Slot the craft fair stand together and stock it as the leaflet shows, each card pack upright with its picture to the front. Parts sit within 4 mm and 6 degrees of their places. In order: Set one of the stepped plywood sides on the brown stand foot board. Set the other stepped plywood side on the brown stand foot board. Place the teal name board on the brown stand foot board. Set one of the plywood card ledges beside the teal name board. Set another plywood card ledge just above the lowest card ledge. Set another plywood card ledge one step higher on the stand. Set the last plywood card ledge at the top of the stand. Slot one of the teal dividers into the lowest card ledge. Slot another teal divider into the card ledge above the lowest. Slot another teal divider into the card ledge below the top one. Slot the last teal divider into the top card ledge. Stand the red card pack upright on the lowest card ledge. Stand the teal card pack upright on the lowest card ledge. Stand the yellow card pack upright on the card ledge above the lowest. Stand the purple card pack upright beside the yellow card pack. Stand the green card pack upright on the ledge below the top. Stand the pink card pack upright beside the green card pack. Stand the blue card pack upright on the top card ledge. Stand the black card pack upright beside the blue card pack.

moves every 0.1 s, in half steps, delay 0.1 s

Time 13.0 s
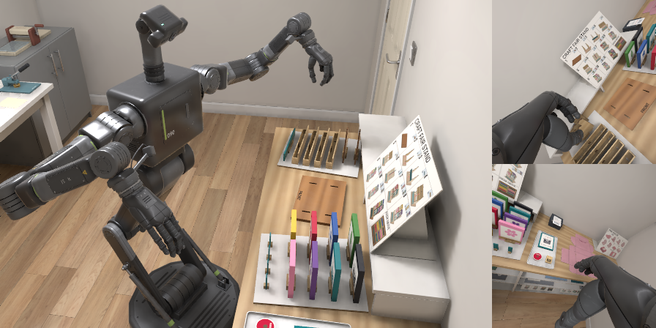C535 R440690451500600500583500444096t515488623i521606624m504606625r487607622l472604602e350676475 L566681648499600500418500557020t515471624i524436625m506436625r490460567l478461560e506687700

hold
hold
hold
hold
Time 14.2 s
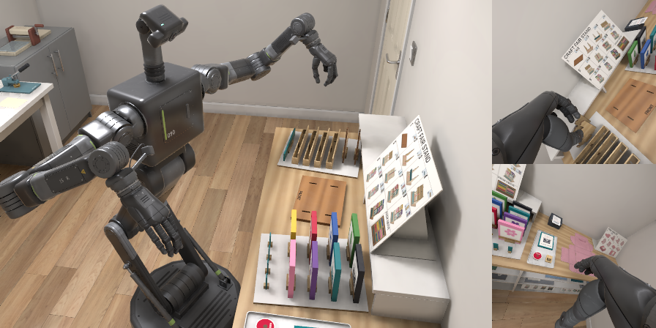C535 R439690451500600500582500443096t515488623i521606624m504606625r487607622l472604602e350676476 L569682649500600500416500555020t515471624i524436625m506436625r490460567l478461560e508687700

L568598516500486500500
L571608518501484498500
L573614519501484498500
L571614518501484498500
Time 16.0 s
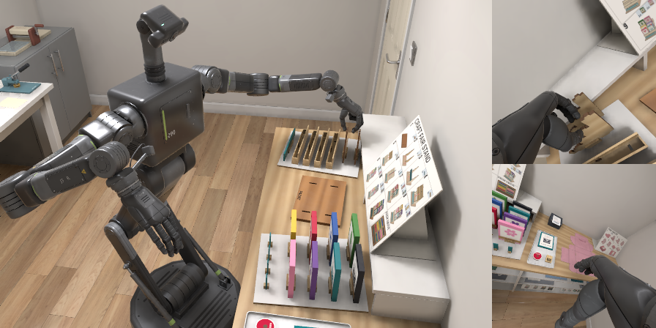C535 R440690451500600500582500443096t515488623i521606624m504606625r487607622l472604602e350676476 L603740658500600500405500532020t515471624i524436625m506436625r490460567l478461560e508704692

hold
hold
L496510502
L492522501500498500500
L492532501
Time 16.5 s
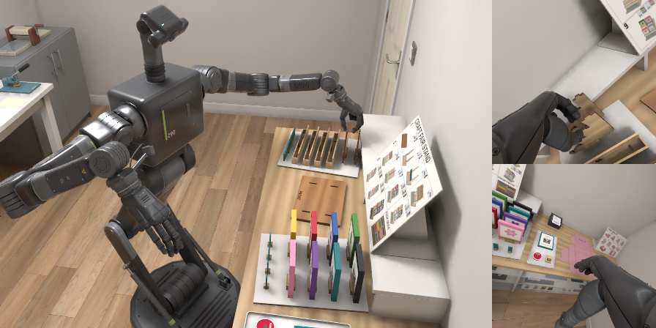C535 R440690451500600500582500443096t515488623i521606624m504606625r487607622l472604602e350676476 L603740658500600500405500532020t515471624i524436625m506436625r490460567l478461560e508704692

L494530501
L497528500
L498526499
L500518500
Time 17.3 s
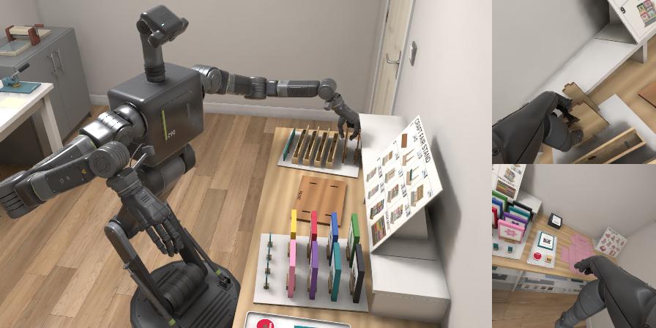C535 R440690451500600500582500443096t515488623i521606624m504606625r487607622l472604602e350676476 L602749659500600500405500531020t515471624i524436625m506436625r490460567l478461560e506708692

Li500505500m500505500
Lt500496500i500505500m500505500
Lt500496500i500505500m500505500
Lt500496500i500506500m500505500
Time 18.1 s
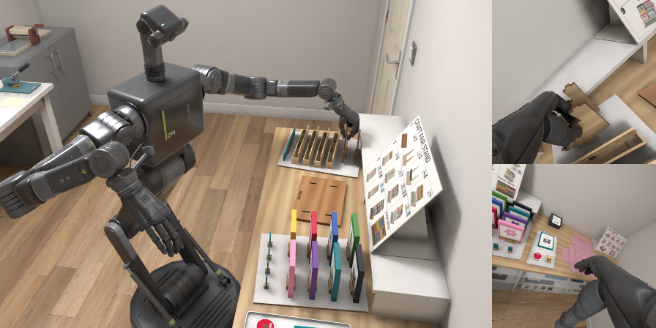C535 R440690451500600500582500443096t515488623i521606624m504606625r487607622l472604602e350676476 L602749659500600500405500531004t515465625i524447626m506447626r490460567l478461560e506708692

Lt502484495i499504498m500503497
Li499505498m500505497r500500497l501500497
Lt501488496i498507498m499506497r500500497
Li498508497m499507497r500500497l501500497
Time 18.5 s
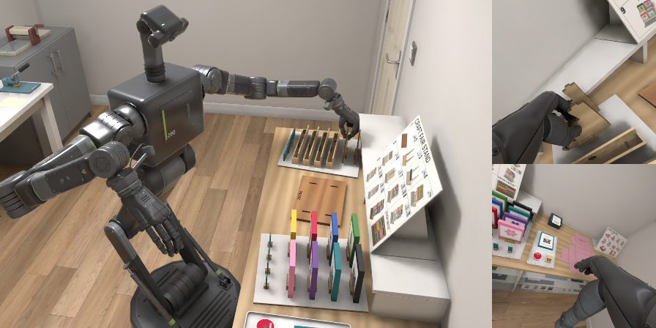C535 R440690451500600500582500443096t515488623i521606624m504606625r487607622l472604602e350676476 L602749659500600500405500531002t515462624i524445626m507445625r490460563l479461557e506708692

Lr500500497
hold
L498490499m500506497r500499497l500500498
L498472499
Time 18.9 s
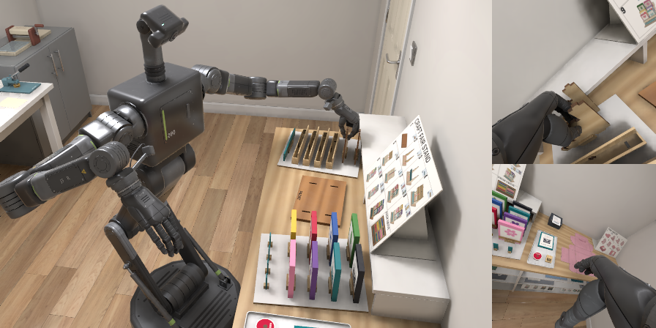C535 R440690451500600500582500443096t515488623i521606624m504606625r487607622l472604602e350676476 L602749659500600500405500531001t515462624i524446625m506446625r490460560l479461555e506708692

L500452497
L500436497500498500500i498507498r500499498l500499498
L493430480500490500500
L482432454500478500500
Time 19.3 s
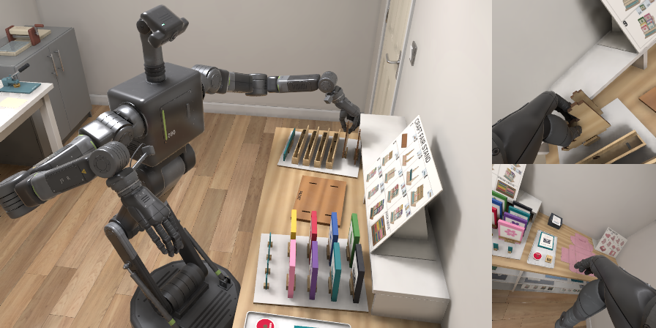C535 R440690451500600500582500443096t515488623i521606624m504606625r487607622l472604602e350676476 L602739658500600500405500530001t515462624i524446626m506446625r490459558l479460552e507705693

L471448429501466498500i499507497r499499499l500499499
L464470414501458498500
L458490402500452500500
L457500393498446499500
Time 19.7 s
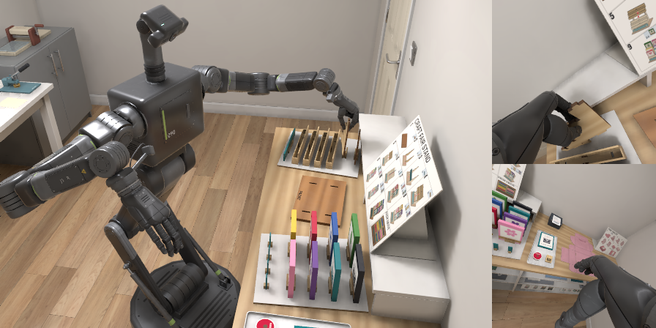C535 R440690451500600500582500443096t515488623i521606624m504606625r487607622l472604602e350676476 L596731644501600501400501506001t515462624i524446625m506446625r490458556l478459551e509703692

L455504387498442499500
L454504381498442499500
L460502396500450500500
L470502426500462500500
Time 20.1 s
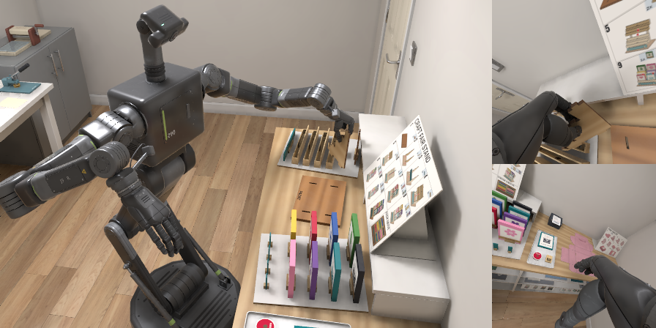C535 R440690451500600500582500443096t515488623i521606624m504606625r487607622l472604602e350676476 L587732622502600500405502468001t515462624i524446625m506446625r490458556l478459551e517713676

L479502452500474500500
L483502462500480500500
L484502461500480500500
L485500456500482500500e531466475
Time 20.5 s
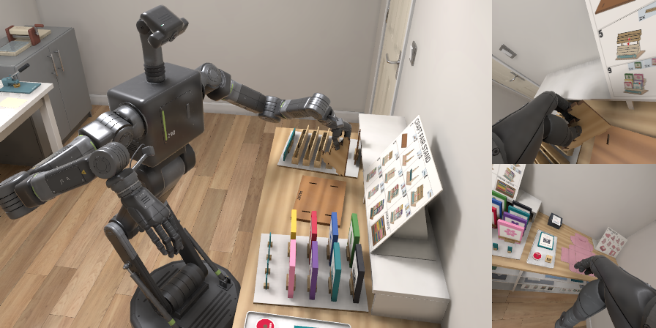C535 R440691451500600500582500443096t515488623i521606624m504606625r487607622l472604602e350676476 L583732611503600501413503451001t515462624i524446625m506446625r490458556l478459551e522717661

L483500452500480500500e549416501
L481500458502476501500t502487496i498506498r500499499l500499500e557386510
L479504457499474502500e551394485
L478504456499474502500e542408467
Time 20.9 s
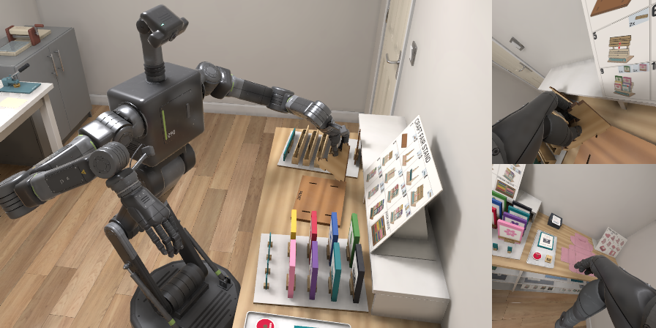C535 R440690450500600500582500443096t515488623i521606624m504606625r487607622l472604602e350676476 L579733602503600502421503439001t515462624i524446626m506446625r490457556l478458551e530705658

L478502449499472502500e537418447
L470502433499464502500e534416421
L465502417499456502500e528414391
L462502407500452500500e515428376
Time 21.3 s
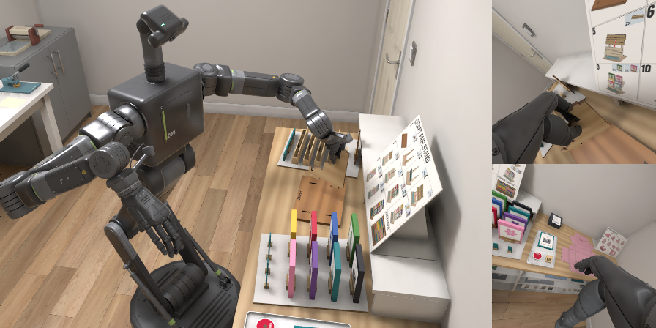C535 R440691451500600500582500443096t515488623i521606624m504606625r487607622l472604602e350676476 L574734590502600502436503423001t515462624i524446626m506446625r490457556l478458551e537688648

L462504407501452498500e501444371
L463520415502456501500e489470377
L468536426500462500500e481490391
L479548452500474500500e481502421
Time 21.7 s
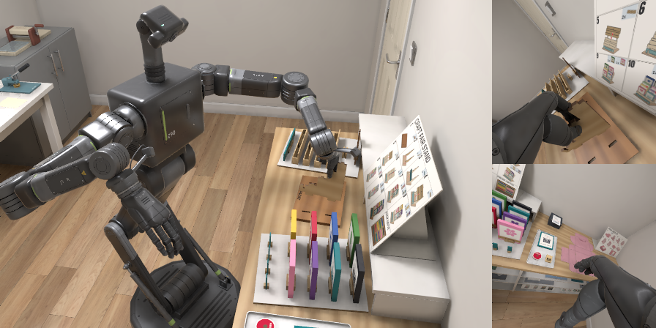C535 R440691450500600500582500443096t515488623i521606624m504606625r487607622l472604602e350676476 L567736572501600504464504407001t515462624i524446626m506446625r490457556l478458551e539676624

L490552480e488502456
L499536502
hold
hold
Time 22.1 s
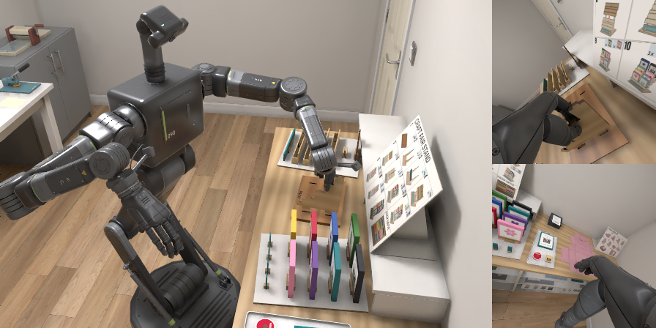C535 R440691450500600500583500443096t515488623i521606624m504606625r487607622l472604602e350676476 L566745567502600504472504404001t515462624i524446626m506446625r490457556l478458551e536677613

L499498502
hold
hold
hold
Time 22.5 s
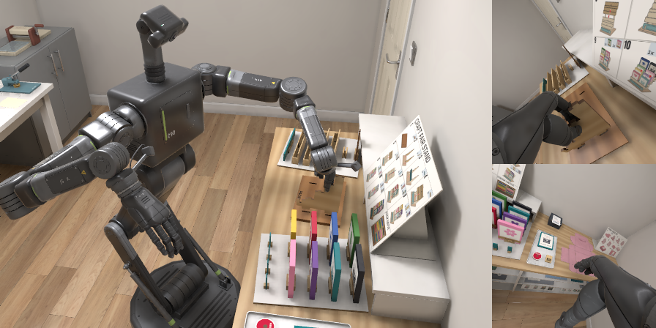C535 R440691450500600500582500443096t515488623i521606624m504606625r487607622l472604602e350676476 L566745567502600504471504404001t515462624i524446626m506446625r490457556l478458551e536677613

L500498507
hold
hold
hold
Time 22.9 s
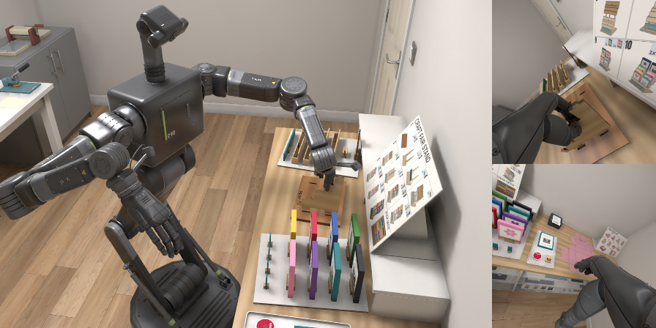C535 R440691450500600500582500443096t515488623i521606624m504606625r487607622l472604602e350676476 L566745568502600504471504404001t515462624i524446626m506446625r490457556l478458551e536677613

L497506500498498496500
L496512502498498493500
L496512502499498494500
hold
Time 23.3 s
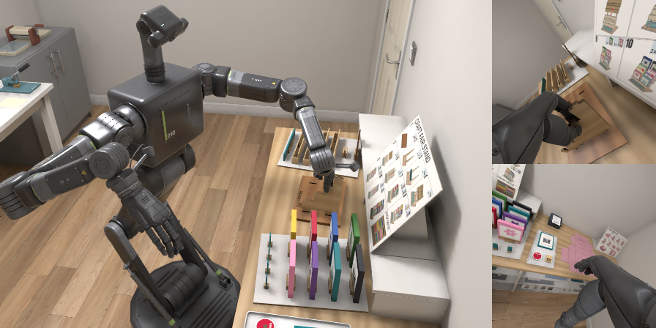C535 R440691450500600500582500443096t515488623i521606624m504606625r487607622l472604602e350676476 L565747567504600503472504404001t515462624i524446626m506446625r490457556l478458551e536678613

hold
hold
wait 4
L500502503
L500506503
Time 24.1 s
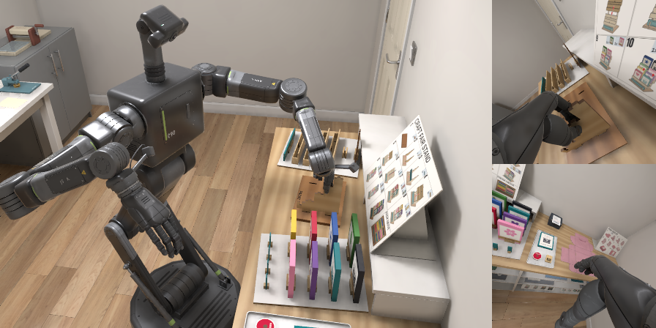C535 R440691450500600500582500443096t515488623i521606624m504606625r487607622l472604602e350676476 L565747567505600503473504404001t515462624i524446626m506446625r490457556l478458551e536678613

L499510502
L499510502
hold
hold
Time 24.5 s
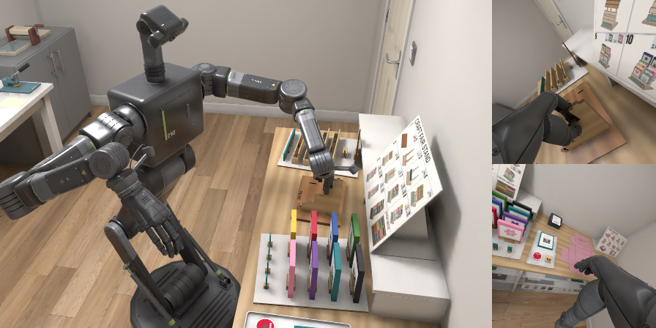C535 R440691450500600500582500443096t515488623i521606624m504606625r487607622l472604602e350676476 L565749567505600503473504404001t515462624i524446626m506446625r490457556l478458551e536679613

hold
L500502503
L500506503t501490497i499505498m499504499
L500506503t500497499i500502499m500501499
Lt500501500i500499500m500499500
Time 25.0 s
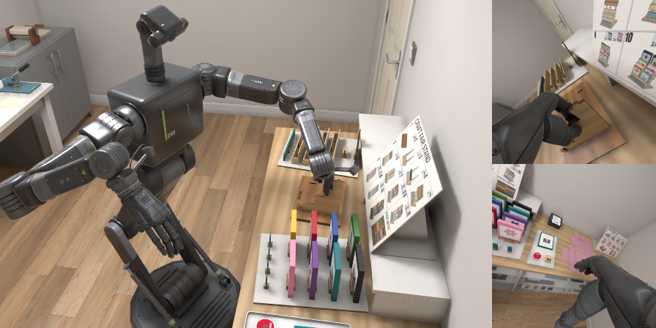C535 R440691450500600500582500443096t515488623i521606624m504606625r487607622l472604602e350676476 L565750567505600503473504404002t515462624i524446626m506446625r490457556l478458551e536680613

Lt500501500i500499500
Lt500502500i500498500m500498500
Lt500502500i500497500m500498500
Lt500505500i500493500m500494500r500501501l500501501
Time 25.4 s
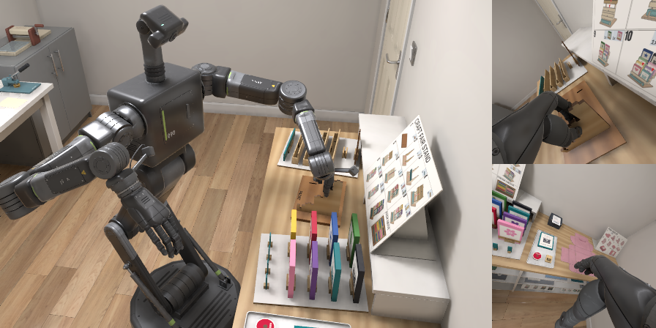C535 R440691450500600500582500443096t515488623i521606624m504606625r487607622l472604602e350676476 L565751567505600503473504404006t515464625i524444626m506444625r490457556l478458551e536680612

Lt500506500i500492500m500493500r500501502l500500503
Lm500494500r500502506l500501504
Lr500501504l501502506
Lr500502504l501501503
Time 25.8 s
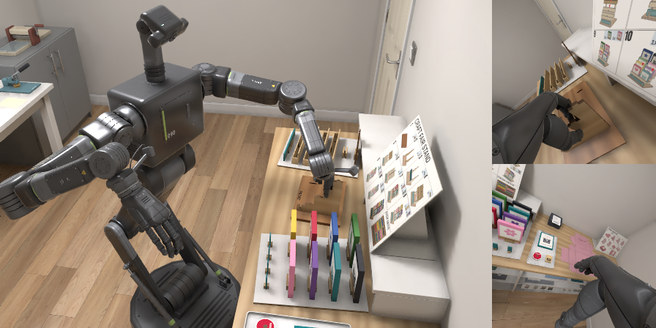C535 R440691450500600500582500443096t515488623i521606624m504606625r487607622l472604602e350676476 L565751567505600503473504404019t515470625i524436626m506436625r490459560l478459554e536680612

Lr500502503l501500502
Lr500501503l500500502
hold
Lr500500502
Lr500500502
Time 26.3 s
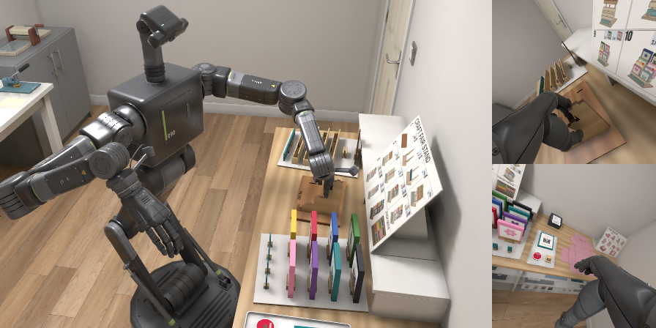C535 R440691450500600500582500443096t515488623i521606624m504606625r487607622l472604602e350676476 L565751567505600503473504404020t515471625i524435626m506436625r490461564l478460559e536680612

Lr500499501l501501501
Lr500499501
L499488502
L499466502e503474500
L501440506e506456509
L504416511500504500500e507444520
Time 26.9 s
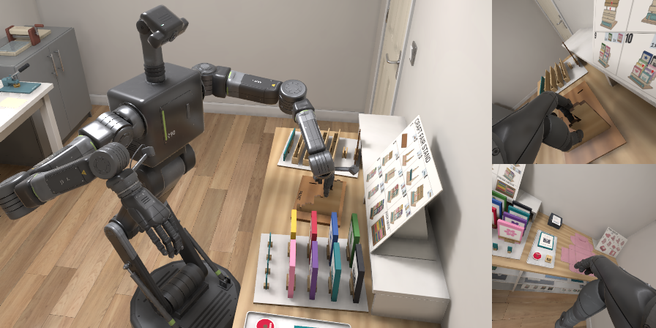C535 R440691450500600500582500443096t515488623i521606624m504606625r487607622l472604602e350676476 L565748567505600503473504404020t515471625i524435626m506436625r490460566l479461560e536678613

L513412530500514500500e512444544
L528422553499526502500
L541446575499538502500
L549466589499544502500
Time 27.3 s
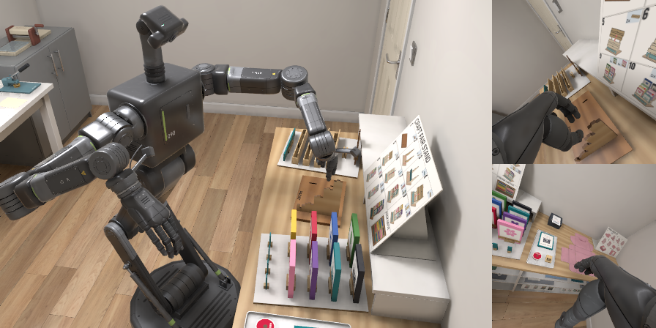C535 R440691450500600501582500443096t515488623i521606624m504606625r487607622l472604602e350676476 L568733572505600502464504407020t515471625i524435626m506436625r490460566l479461560e538668621

L553484597500550503500e503478620
L559492606500554503500e493478630
L561492610499558502500
L563494614500558500500
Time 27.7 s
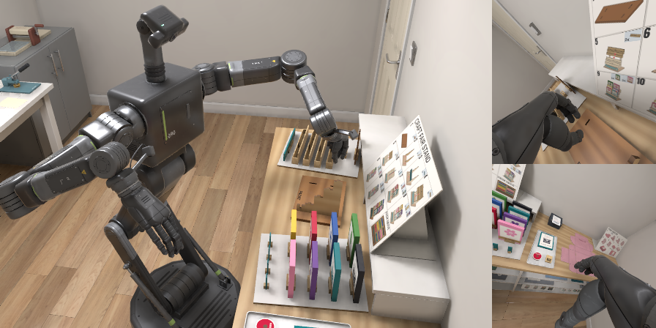C535 R440690450500600500582500443096t515488623i521606624m504606625r487607622l472604602e350676476 L578728590504600500435503424020t515471625i524435626m506436625r490460566l479461560e539663645

L563494614500560500500
L563494616502560501500
L563494614500560503500e445516618
L565494613502560501500e443514600
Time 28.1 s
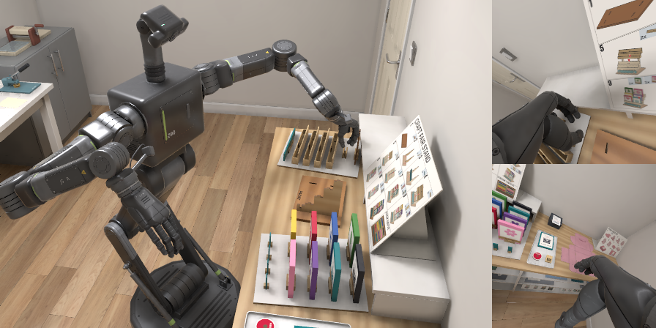C535 R440691451500600500582500443096t515488623i521606624m504606625r487607622l472604602e350676476 L590727613502600499410502456020t515471625i524435626m506436625r490460566l479461560e531664672

L565494610500558500500
L562496608500556500500
L558496603500554500500
L555502598502552501500
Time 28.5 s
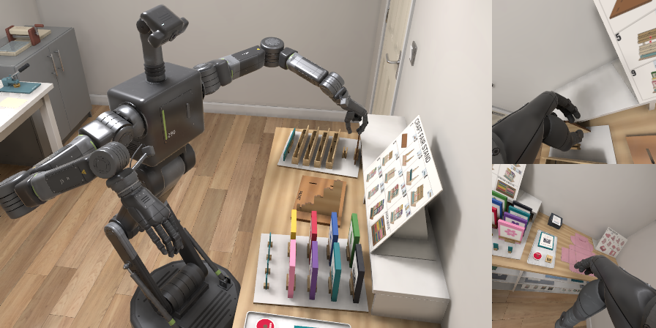C535 R440691451500600500582500443096t515488623i521606624m504606625r487607622l472604602e350676476 L603727635501600499400500495020t515471625i524435626m506436625r490460566l479461560e521667689

L550520584502546501500
L542544568500538500500
L527560545501526498500
L513564522
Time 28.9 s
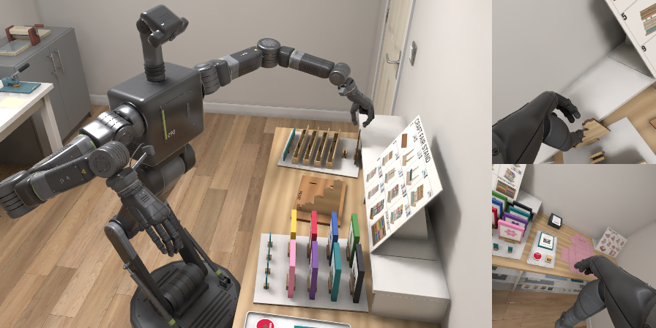C535 R440690451500600500582500443096t515488623i521606624m504606625r487607622l472604602e350676476 L612731652499600499403499526020t515471625i524435626m506436625r490460566l479461560e519670691

L505546504
L498524499
L498504499
hold
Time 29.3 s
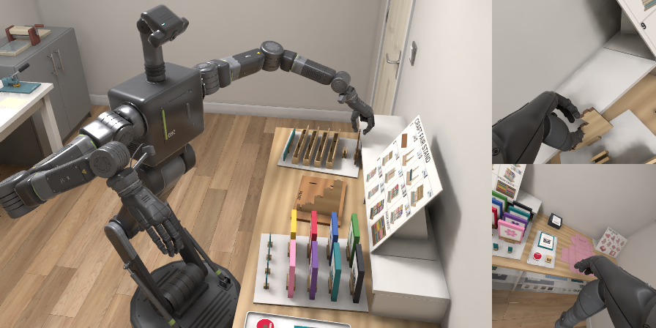C535 R440690451500600500582500443096t515488623i521606624m504606625r487607622l472604602e350676476 L614741655500600500405500531020t515471625i524435626m506436625r490460566l479461560e521672689

hold
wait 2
L501498496
L499498494
hold
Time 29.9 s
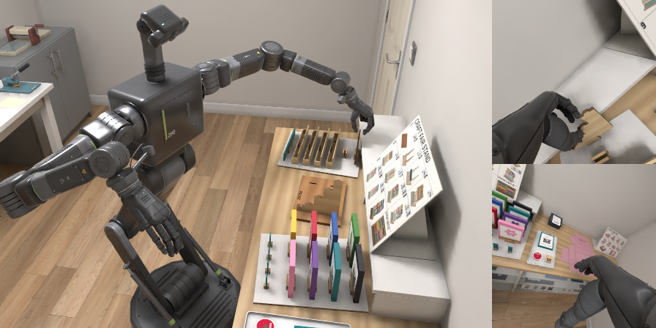C535 R440690451500600500582500443096t515488623i521606624m504606625r487607622l472604602e350676476 L614740655500600500405500531020t515471625i524435626m506436625r490460566l479461560e521672689

hold
hold
L500510500
L500520500
L498528499e506500495
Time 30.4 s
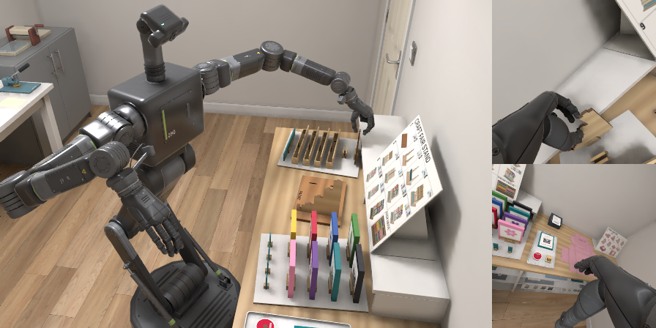C535 R440690451500600500582500443096t515488623i521606624m504606625r487607622l472604602e350676476 L614741655500600500405500531020t515471625i524435626m506436625r490460566l479461560e521672689

L498528499e506500492
L500526500
L500524500
hold
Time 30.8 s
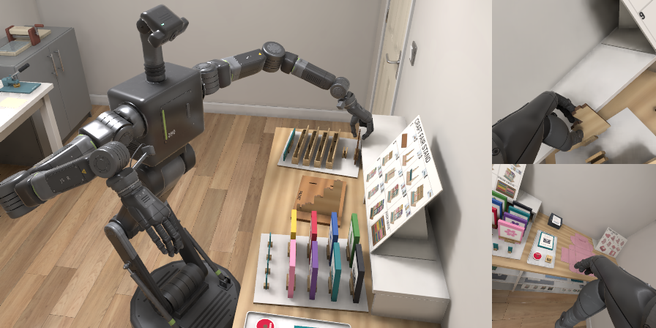C535 R440690451500600500582500443096t515488623i521606624m504606625r487607622l472604602e350676476 L614747655500600500405500531020t515471625i524435626m506436625r490460566l479461560e522672688

hold
L500498500
Lt500494500i500506500m500505500
hold
Li500507500m500505500
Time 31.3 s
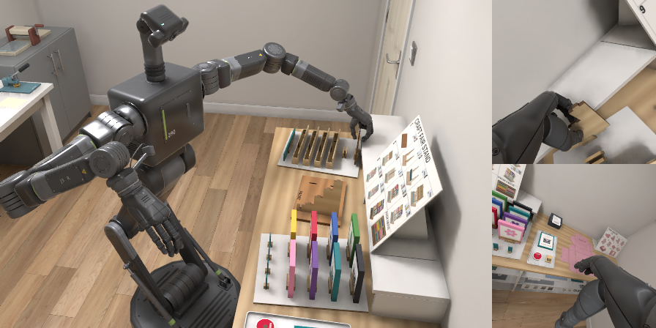C535 R440690451500600500582500443096t515488623i521606624m504606625r487607622l472604602e350676476 L614749655500600500405500531019t515470625i524436626m506437626r490460566l479461560e522673687

Lt500495500i500507500m500506500
Lt500495500i500507500m500505500
Lt500495500i500507499m500506500
Lt500498500i499503499
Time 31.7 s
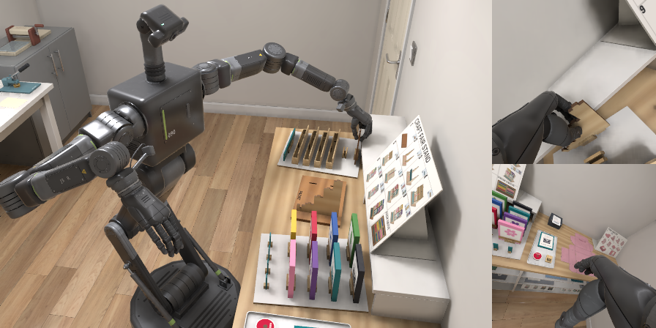C535 R440690451500600500582500443096t515488623i521606624m504606625r487607622l472604602e350676476 L614749655500600500405500531004t515464625i524445626m506444626r490460566l479461560e522673687

L498500499t501493497i499504498m500502498r500500499
Lt501487495i498506497m499503497r500500497l500500497
Lt502484494i498508497m499505497l501500497
Lt502486495r500500497
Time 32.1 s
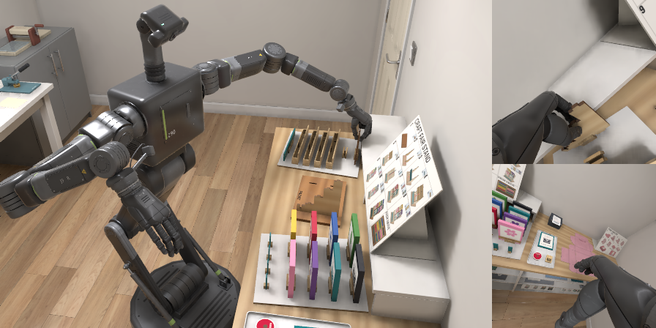C535 R440690451500600500582500443096t515488623i521606624m504606625r487607622l472604602e350676476 L614749655500600500405500531002t515463625i524446626m506445625r490460565l479461559e522673687

Lr500500497l501499497
hold
Lr500500497
Lr500499497l500500498
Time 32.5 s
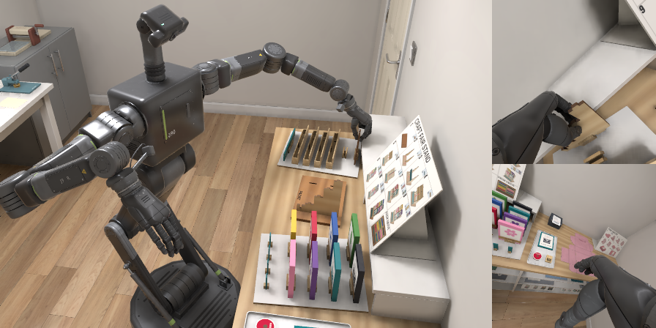C535 R440690451500600500582500443096t515488623i521606624m504606625r487607622l472604602e350676476 L614749655500600500405500531001t515462624i524446626m506446625r490460561l479460555e522673687

L500496500
L500480500r500499497l500500498
L501462498
L500438497498498499500
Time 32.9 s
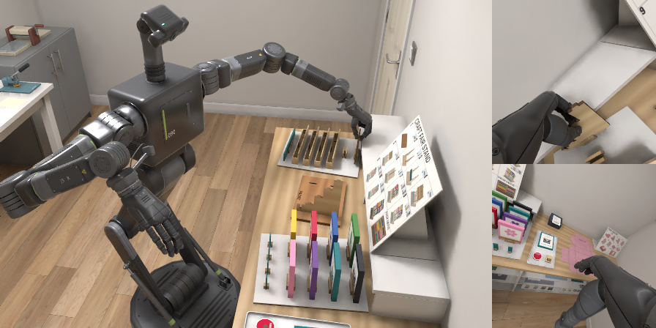C535 R440690451500600500582500443096t515488623i521606624m504606625r487607622l472604602e350676476 L614747655500600500405500531001t515462624i524446626m506446625r490459558l479460553e522673687

L494426495500496500500r500499499l500499499
L480418480500480500500
L467424461500460500500
L456446445500444500500m500506496r499499499l500499499
